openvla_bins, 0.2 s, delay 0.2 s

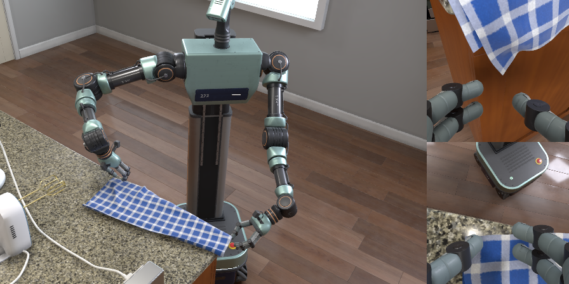R -376 133 1750, 19 60 78, 93 14 -34, 28, tips 0 -23 146, 12 22 146, -12 22 147. L 85 372 1651, -84 54 -8, -41 -53 74, 28, tips 0 23 145, 12 -22 147, -12 -22 146. Camera 2061, 6 -82 -56

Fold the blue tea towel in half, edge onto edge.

127 130 129 128 130 129 56 128 128 128 128 128 128 128 128 128 116 131 126 128 128 128 56 128 128 128 128 128 128 128 128 128
